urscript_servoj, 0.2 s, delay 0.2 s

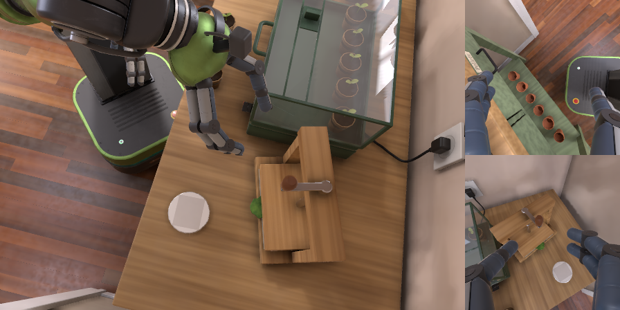R joints -21 22 102 37 -84 77, 660 63 1200, 70 21 -68, 39 -91 12, 67, tips 0 -43 145, 12 41 147, -12 41 147. L joints -34 -19 110 30 -101 26, 282 -10 918, 25 -40 -88, -96 0 -27, 126, tips 0 75 145, 12 -74 147, -12 -74 147. Torso joints 793. Camera 791 -77 1593, -24 24 -94, 52 85 8
servoj([-0.3644, 0.3839, 1.7804, 0.6451, -1.4608, 1.3467]) # right
rq_move(119) # right
set_thumb([0.000, -0.043, 0.145]) # right
set_index([0.012, 0.041, 0.147]) # right
set_middle([-0.012, 0.041, 0.147]) # right
servoj([-0.5927, -0.3342, 1.9169, 0.5230, -1.7623, 0.4520]) # left
rq_move(0) # left
set_thumb([0.000, 0.075, 0.145]) # left
set_index([0.012, -0.074, 0.147]) # left
set_middle([-0.012, -0.074, 0.147]) # left
set_torso([0.793])

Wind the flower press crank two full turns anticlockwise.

servoj([-0.3644, 0.4366, 1.8263, 0.6413, -1.5393, 1.4066]) # right
rq_move(118) # right
set_thumb([0.000, -0.044, 0.145]) # right
set_index([0.012, 0.042, 0.147]) # right
set_middle([-0.012, 0.042, 0.147]) # right
set_torso([0.755])
